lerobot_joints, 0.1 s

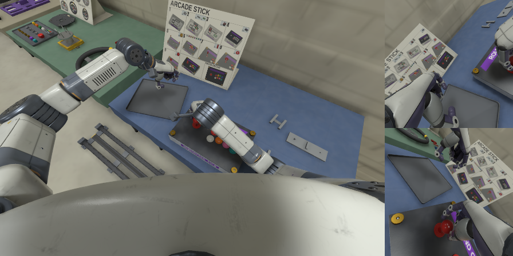R joints 18 14 -45 123 -2 -99 43, 443 -38 110, -1 1 -100, 100 7 -1, 8, tips -4 31 124, 34 64 126, 6 45 69, -10 41 63, -21 41 56. L joints 63 34 -67 88 73 -60 -10, 608 83 163, 0 1 -100, -56 83 1, 28, tips 16 -17 107, 16 -77 108, 7 -43 74, -10 -40 66, -21 -39 59. Torso joints 695. Base. Head -3 62. Camera 114 -3 647, 47 -2 -88, -5 -100 0
{"right_j1.pos": 18.2, "right_j2.pos": 13.5, "right_j3.pos": -45.2, "right_j4.pos": 122.9, "right_j5.pos": -2.1, "right_j6.pos": -98.8, "right_j7.pos": 43.4, "right_grip.pos": 9, "right_thumb_x.pos": -4.2, "right_thumb_y.pos": 31.1, "right_thumb_z.pos": 124.5, "right_index_x.pos": 33.7, "right_index_y.pos": 64.0, "right_index_z.pos": 125.8, "right_middle_x.pos": 6.4, "right_middle_y.pos": 44.6, "right_middle_z.pos": 69.3, "right_ring_x.pos": -10.1, "right_ring_y.pos": 40.6, "right_ring_z.pos": 62.5, "right_little_x.pos": -21.3, "right_little_y.pos": 40.8, "right_little_z.pos": 56.3, "left_j1.pos": 63.2, "left_j2.pos": 34.2, "left_j3.pos": -66.5, "left_j4.pos": 87.7, "left_j5.pos": 73.4, "left_j6.pos": -60.0, "left_j7.pos": -9.7, "left_grip.pos": 29, "left_thumb_x.pos": 16.3, "left_thumb_y.pos": -17.1, "left_thumb_z.pos": 106.5, "left_index_x.pos": 16.0, "left_index_y.pos": -76.6, "left_index_z.pos": 107.7, "left_middle_x.pos": 6.6, "left_middle_y.pos": -43.4, "left_middle_z.pos": 73.7, "left_ring_x.pos": -9.9, "left_ring_y.pos": -39.9, "left_ring_z.pos": 65.9, "left_little_x.pos": -21.1, "left_little_y.pos": -39.3, "left_little_z.pos": 59.3, "t1.pos": 695.1, "forward.pos": 0.0, "left.pos": 0.0, "turn_left.pos": 0.0, "pan.pos": -2.9, "tilt.pos": 61.9}

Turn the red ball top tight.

{"right_j1.pos": 18.2, "right_j2.pos": 13.5, "right_j3.pos": -45.2, "right_j4.pos": 122.9, "right_j5.pos": -2.1, "right_j6.pos": -98.8, "right_j7.pos": 43.4, "right_grip.pos": 0, "right_thumb_x.pos": 4.8, "right_thumb_y.pos": 41.1, "right_thumb_z.pos": 123.5, "right_index_x.pos": 27.7, "right_index_y.pos": 54.0, "right_index_z.pos": 122.8, "right_middle_x.pos": 6.4, "right_middle_y.pos": 44.6, "right_middle_z.pos": 68.5, "right_ring_x.pos": -10.2, "right_ring_y.pos": 40.6, "right_ring_z.pos": 62.6, "right_little_x.pos": -21.0, "right_little_y.pos": 40.8, "right_little_z.pos": 56.3, "left_j1.pos": 63.2, "left_j2.pos": 34.2, "left_j3.pos": -66.5, "left_j4.pos": 87.7, "left_j5.pos": 73.4, "left_j6.pos": -60.0, "left_j7.pos": -9.7, "left_grip.pos": 29, "left_thumb_x.pos": 16.0, "left_thumb_y.pos": -16.8, "left_thumb_z.pos": 106.3, "left_index_x.pos": 16.0, "left_index_y.pos": -77.0, "left_index_z.pos": 108.0, "left_middle_x.pos": 6.7, "left_middle_y.pos": -43.2, "left_middle_z.pos": 72.9, "left_ring_x.pos": -10.0, "left_ring_y.pos": -39.8, "left_ring_z.pos": 65.9, "left_little_x.pos": -21.6, "left_little_y.pos": -39.4, "left_little_z.pos": 59.4, "t1.pos": 695.1, "forward.pos": 0.0, "left.pos": 0.0, "turn_left.pos": 0.0, "pan.pos": -2.9, "tilt.pos": 61.9}
